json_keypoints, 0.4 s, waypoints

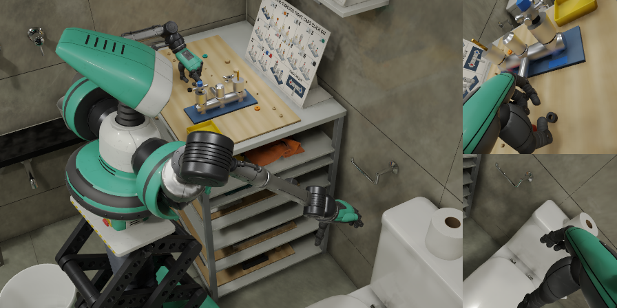R 361 -468 933, 0 0 -100, 100 0 0, 96, tips 15 -12 123, 21 106 124, 4 106 125, -13 107 122, -28 104 102. L 524 409 879, 0 0 -100, -22 98 0, 11, tips 18 -29 107, 18 -65 108, 6 -45 65, -10 -42 57, -22 -41 52. Base. Camera -407 -1041 2045, 45 59 -67, 77 -63 -4
{"right": {"points": [361.3, -468.2, 1052.9, 303.3, -468.1, 932.9, 419.3, -468.2, 932.9], "thumb": [14.9, -12.0, 123.1], "index": [21.1, 105.7, 124.2], "middle": [3.9, 106.3, 125.3], "ring": [-12.5, 106.7, 121.6], "little": [-28.2, 104.4, 102.2]}, "left": {"points": [524.4, 408.2, 999.1, 520.6, 423.7, 879.2, 527.5, 393.5, 879.1], "thumb": [17.7, -28.7, 106.5], "index": [18.1, -64.7, 108.3], "middle": [6.3, -44.5, 64.9], "ring": [-10.1, -41.9, 57.2], "little": [-22.3, -41.2, 51.9]}, "base": [0.0, 0.0, 0.000]}

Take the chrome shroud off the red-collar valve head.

{"right": {"points": [361.4, -468.4, 1052.7, 303.4, -468.3, 932.7, 419.4, -468.4, 932.7]}, "left": {"points": [539.9, 381.9, 1048.1, 535.9, 397.5, 928.2, 542.8, 367.2, 928.1], "thumb": [17.7, -28.3, 106.5], "index": [18.1, -64.8, 108.3], "middle": [6.3, -43.7, 73.7], "ring": [-10.0, -40.6, 65.0], "little": [-21.6, -39.7, 58.2]}, "base": [0.0, -0.2, 0.000]}
